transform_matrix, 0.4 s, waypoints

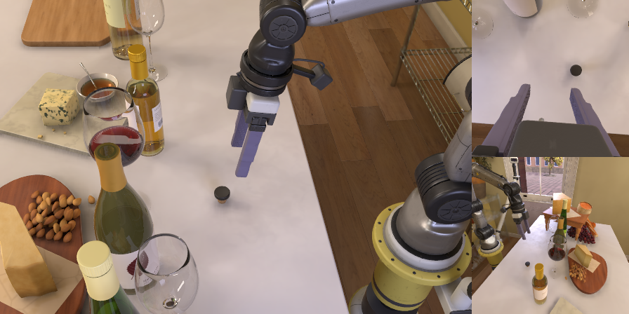R 339 -34 192, 18 0 -98, 0 -100 0, 52. Camera 415 503 754, -9 -68 -72, -99 10 3
matrix: 0.984 0.002 0.181 0.339 0.002 -1.000 0.003 -0.034 0.181 -0.003 -0.984 0.192; gripper: 0.052

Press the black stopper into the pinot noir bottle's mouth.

matrix: 0.969 0.004 0.247 0.360 0.004 -1.000 0.000 -0.099 0.247 0.001 -0.969 0.063
